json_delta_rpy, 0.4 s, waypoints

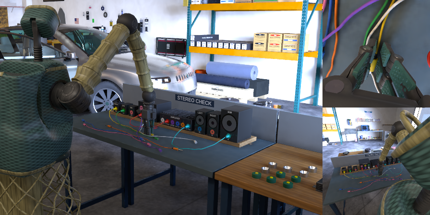R 669 -256 22, -1 0 -100, 98 -18 -1, 12. Camera -1292 -1556 711, 83 51 -22, 53 -85 1

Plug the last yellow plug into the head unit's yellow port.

{"arm": {"position": {"x": 39.1, "y": 42.1, "z": 54.0}, "rotation": {"roll": -0.1, "pitch": 0.0, "yaw": 26.2}, "grip": 0.00}}
